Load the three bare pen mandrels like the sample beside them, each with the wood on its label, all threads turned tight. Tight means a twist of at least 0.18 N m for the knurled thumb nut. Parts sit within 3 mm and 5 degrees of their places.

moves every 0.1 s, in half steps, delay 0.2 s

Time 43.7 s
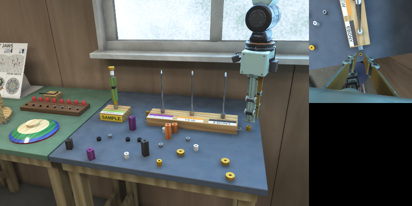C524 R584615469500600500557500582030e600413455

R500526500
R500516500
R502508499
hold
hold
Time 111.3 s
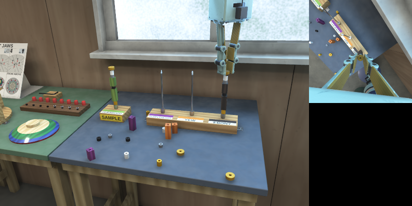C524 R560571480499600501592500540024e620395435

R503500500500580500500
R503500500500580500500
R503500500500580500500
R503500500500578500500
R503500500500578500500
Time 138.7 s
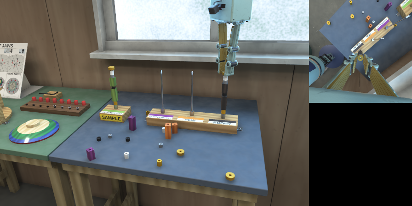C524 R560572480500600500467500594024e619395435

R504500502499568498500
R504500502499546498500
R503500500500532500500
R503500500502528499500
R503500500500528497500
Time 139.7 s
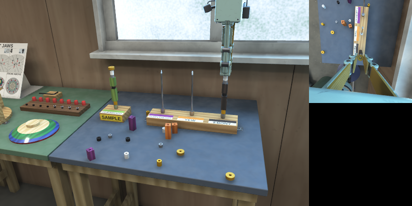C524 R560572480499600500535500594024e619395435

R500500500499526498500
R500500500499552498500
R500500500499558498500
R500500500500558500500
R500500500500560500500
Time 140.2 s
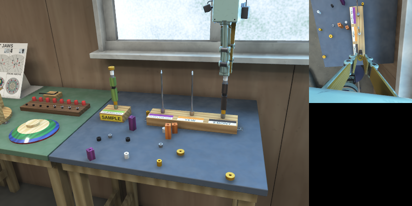C524 R560572480500600500553500585024e619395435

R500500500500560500500
R500500500500560500500
R500500500500558500500
R500500500500558500500
R500500500500560500500
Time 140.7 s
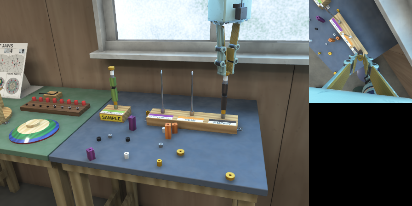C524 R560572480500600500590500544024e619395435

R500500500500560500500
R500500500500560500500
R500500500500560500500
R500500500500558500500
R500500500500558500500
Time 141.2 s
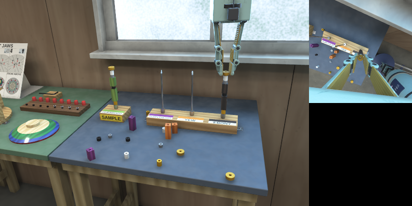C524 R560572480500600500599500489025e619395435

R500500500500556500500
R500500500500540500500
R500500500500522500515
R500498500500512500500
hold
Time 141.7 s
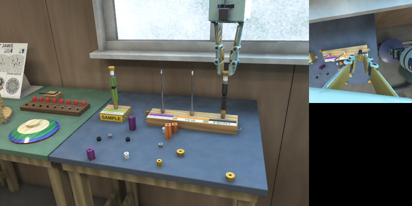C524 R560572480500600500583500444024e619395435

R500498500
hold
hold
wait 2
R487496485
R474496465
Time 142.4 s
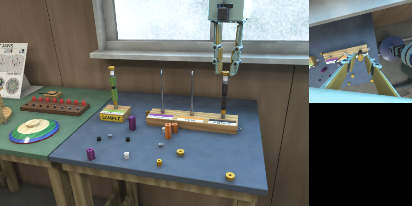C524 R560571480500600500580500440040e619395435

R455500446
R442510436500498500490
R434526433500494500500
R431540435498490501500
R429548439497488503500
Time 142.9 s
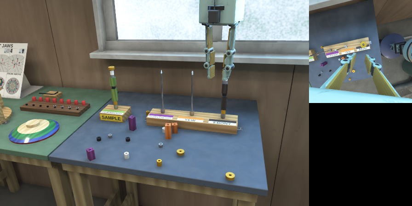C524 R549572468501600501580500440034e614396430

R428548441497486503500
R429548439497486503500
R429548439498486504500
R429548439498488504500
R429548439498488504500
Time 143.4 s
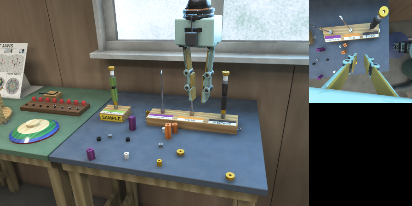C524 R530585451502600501587499450030e595404425

R428548441497486505500
R430548441497486505500
R432548442498486504500
R434546445498488504500
R445538452498488504500
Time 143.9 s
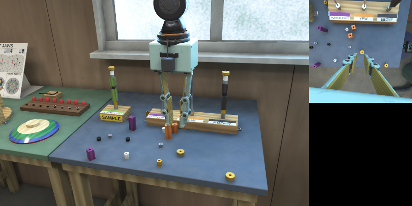C524 R510598434502600501592499462030e576415418

R455530462498490504500
R468520474498494504500
R483514486497496503500
R492506494
hold
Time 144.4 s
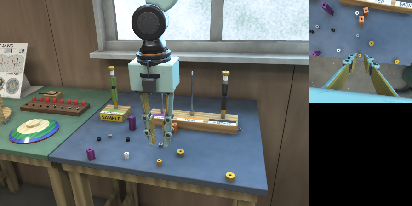C524 R498607424502600501595499470030e564425411

hold
R500500500
R499502498
R500514500
R498530501
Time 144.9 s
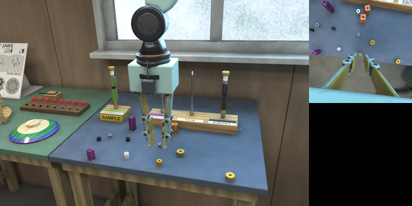C524 R497607423501600500595499470030e563426411

R498546501
R500554500
R500548500500500503500
R502538499
R502524499
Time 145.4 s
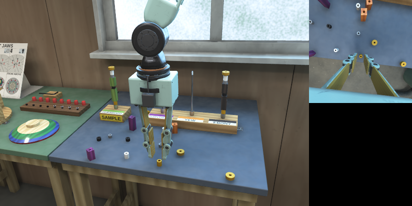C524 R497618423501600500595499470030e558432412

R500518500500500500480
R500510500
R500504500
hold
hold
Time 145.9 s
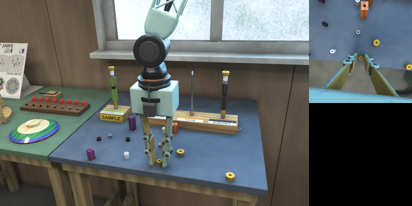C524 R497623423500600499595499470022e554436413

hold
R500500500501500502494
hold
R500500500500500500500
hold
hold
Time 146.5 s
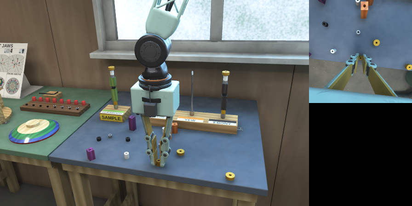C524 R497623423499600500595501470014e554436413

R503480503
R506456511
R518438532
R527434555
R536430569
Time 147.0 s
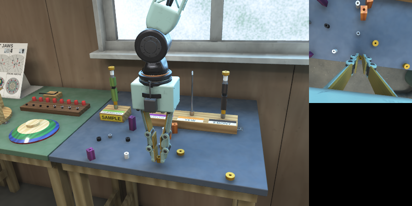C524 R498619424499600500595501470014e557432413

R538430575
R540434576
R540434576
R540434576
R540432576
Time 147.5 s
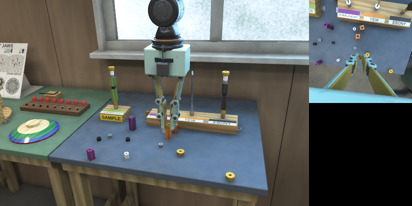C524 R507600442498600499595501470014e574419423

R537434576
R538434575
R538434575
R540432576
R538434575
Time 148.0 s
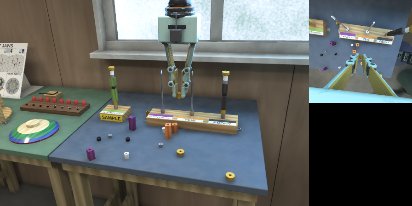C524 R518581463498600499595501470014e591408431

R536440574
R533464569
R530488558
R520504540
R513508525
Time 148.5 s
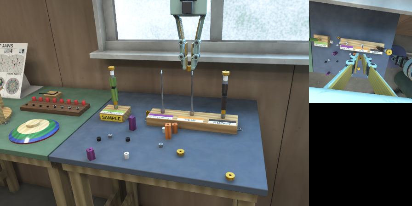C524 R529565483499600499595501470014e604402437

R505508512
hold
hold
hold
hold
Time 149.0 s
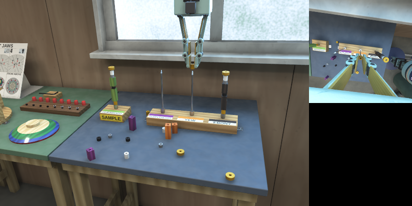C524 R532566489500600499595500470014e605403440

R500504500
R500508500
R500510500
R500510500
R500508500
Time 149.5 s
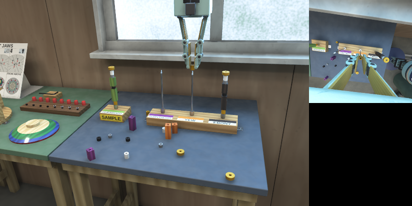C524 R532567489500600500595500470014e604403440

R500508500
R500508500
R500510500
hold
R500502500
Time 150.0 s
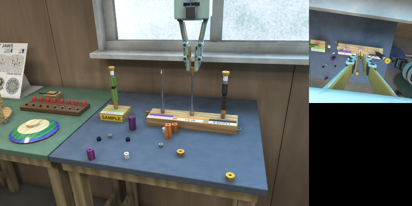C524 R532570489500600500595500470014e603404441

hold
hold
R500518500
R500540500
R498562501
R500574500
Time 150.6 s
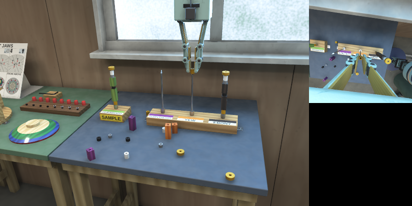C524 R532572489500600500595500470014e602405442

R500584500
R502584499
R500580500
R500576500
R502562499
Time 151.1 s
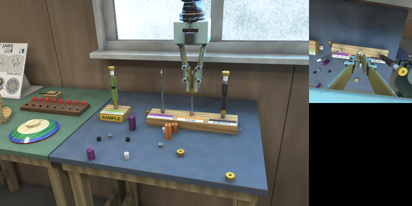C524 R532592489501600499595499470014e591415449

R502548499
R500530500
R500520500501498502515
R502508499
R500502500500500500500
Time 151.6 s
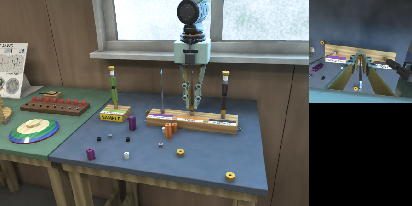C524 R532608489500600500595500470014e583424454

hold
hold
hold
R493498479
R484496456500500500504
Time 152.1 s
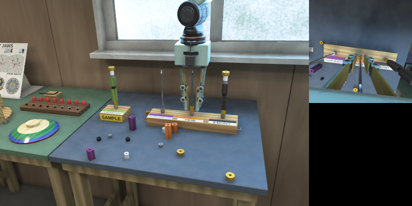C524 R532609489500600500596500471030e583424455

R468490436
R452488426500496500500
R433486428500490500500
R425486440500486500500
R429488452497486500500
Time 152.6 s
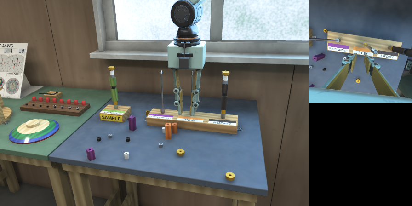C524 R523607474500600500596500473034e579423446

R443490462497488500500
R458494475497490503500
R474496485497494503500
R489498493
hold
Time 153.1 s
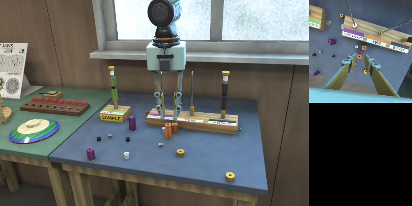C524 R507604463501600500599499484034e572425436

R501500502500500503500
hold
hold
R500516500
R500534500
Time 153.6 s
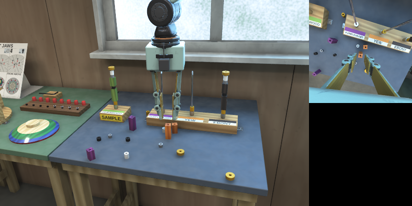C524 R507604463500600500599500484034e571425435

R498544501
R500542500
R500532500
R502520499500500500480
R502510499
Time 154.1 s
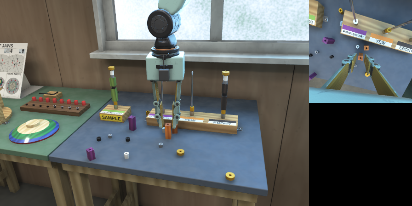C524 R507614463500600500599500484034e567430437

hold
R500502500
hold
hold
hold
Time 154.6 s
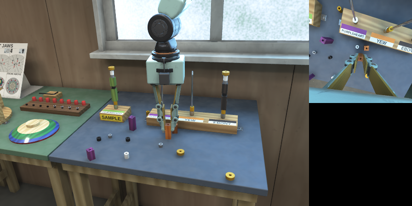C524 R507616463500600500599500484019e565432438

R500500500500500500492
hold
hold
R501480502
R504456505
R514430514500502500500
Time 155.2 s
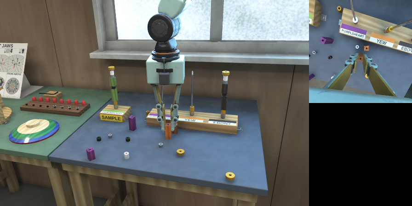C524 R507615463500600500599500484019e565432438

R524416526500504500500
R532408533499506498500
R535408536499508498500
R536408538500508497500
R537406539500506497500
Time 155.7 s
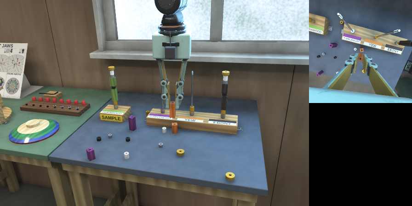C524 R513594469498600500598502481019e579419437

R535408539499506496500
R535408539499508496500
R533410537500508497500
R533416537500506497500
R535444539500504497500
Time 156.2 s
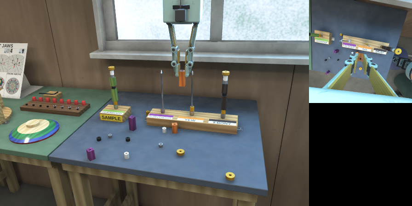C524 R522568479498600500597501474019e598405436

R536472540501504494500
R528496531
R519506520
R509508511502500499500
hold
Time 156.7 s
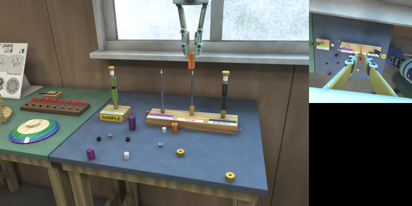C524 R531558488500600499596500471019e608400437

hold
hold
R499510498
R499520498
R498524501
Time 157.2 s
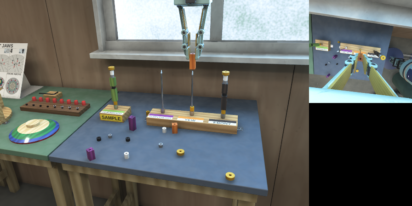C524 R532559489500600500596500471019e608400437

R500524500
R500540500
R500560500
R500576500
R500584500
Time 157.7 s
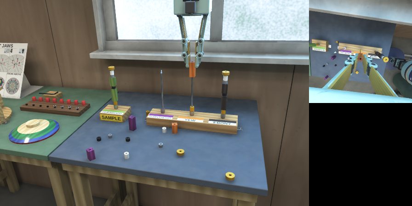C524 R532568489500600500596500471019e604403440

R500584500
R502580499501500502500
R500568500
R500552500
R502534499
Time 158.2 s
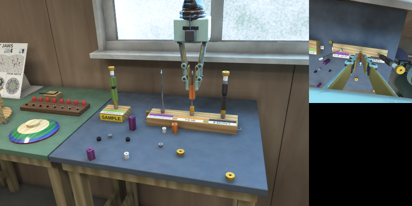C524 R532590489501600499596499471019e594413447

R500520500500500500514
R500508500
R500504500
hold
hold
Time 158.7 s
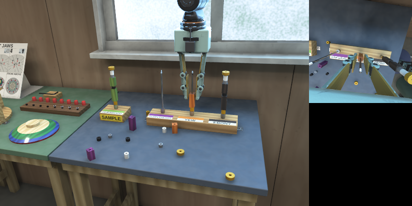C524 R532597489500600500596500471033e589417450

hold
R493498479
R484496456
R471494430
R459496419500500500496
R432506434
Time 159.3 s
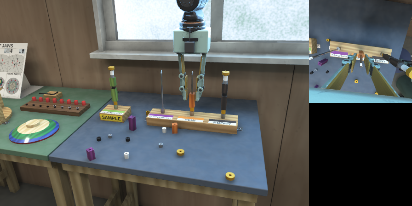C524 R530597484500600500596500470033e588416447

R409516459
R396522474
R393520477
R394522481
R392524483
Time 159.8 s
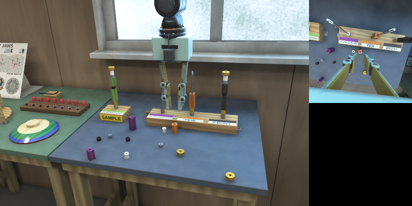C524 R510599469501600500595499470029e576422438

R395522480
R399520482
R412518484
R429516489
R450510492
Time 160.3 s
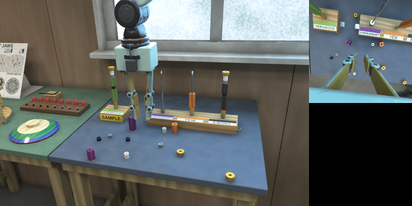C524 R482605463502600500595498470029e559437434

R469506497
R487502500
hold
hold
hold
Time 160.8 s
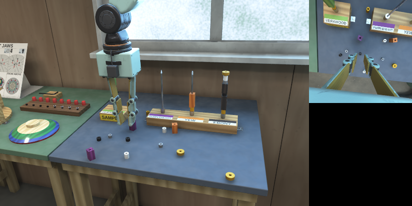C524 R470607461501600500596499470029e553445433

hold
R498516501
R498532501
R498550501
R500554500
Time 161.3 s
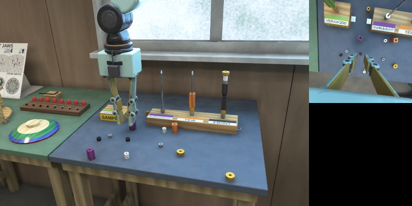C524 R470608461500600500596500471029e553445433

R500550500
R500538500
R502526499
R502520499501500502480
R500508500
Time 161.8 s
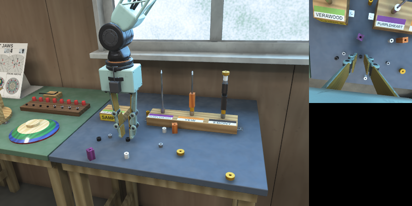C524 R469621461500600500596500470029e548453435

R498502501
hold
hold
hold
R500502500500500500493
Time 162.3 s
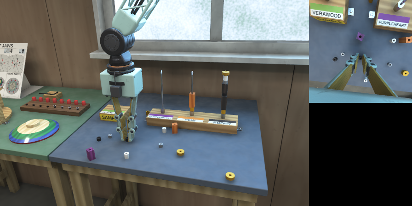C524 R469624461500600500596500470015e547454435

hold
hold
R503482500
R508460504
R529438513
R550432523
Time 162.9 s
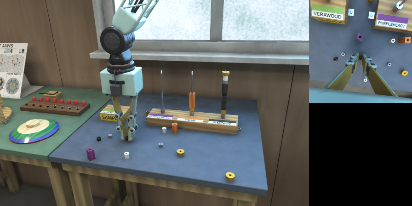C524 R470621461499600500596501470015e547453435

R565428529
R570430531
R571432532
R571432532
R572432534
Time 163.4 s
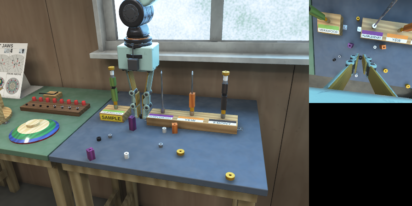C524 R485602468497600501595503470015e562435436

R571432532
R572432531
R572432531
R572432534
R572432534
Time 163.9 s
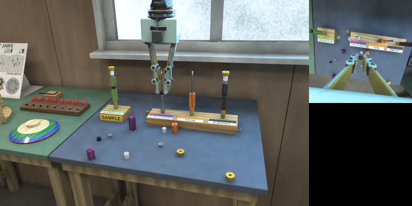C524 R505583477498600500595502470015e581418438

R571434532
R567442531
R561464527
R554488525
R537504519
